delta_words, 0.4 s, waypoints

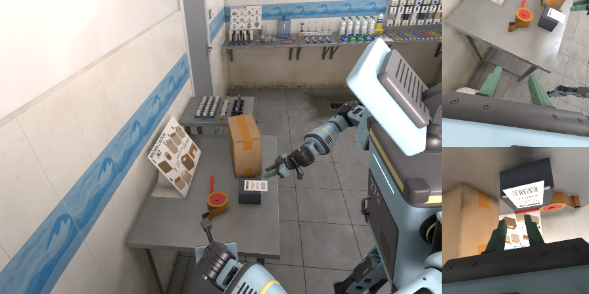R 168 899 1081, -73 62 27, -26 11 -96, 34. L -63 745 547, -6 72 69, 100 -1 9, 51. Base. Camera 1044, -4 56 83, 100 7 0

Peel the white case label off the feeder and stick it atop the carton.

R right 15 down 13 near 22 tipaway 28 ccw 11 tipleft 2 B500500500
